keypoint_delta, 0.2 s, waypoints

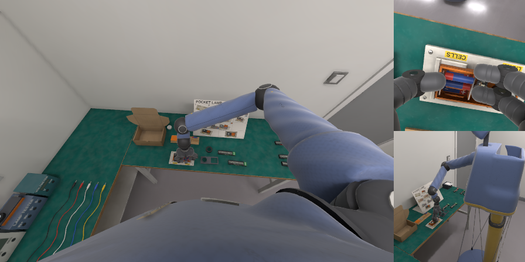R -78 894 368, -2 100 0, -100 -2 -7, 32, tips 0 -28 158, 15 27 160, -15 27 160. Base. Head -5 55. Camera 934, 0 82 57, 100 0 0

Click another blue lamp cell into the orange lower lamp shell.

R500496500505500500496500500t500499501i500500500m500502500 B500500500
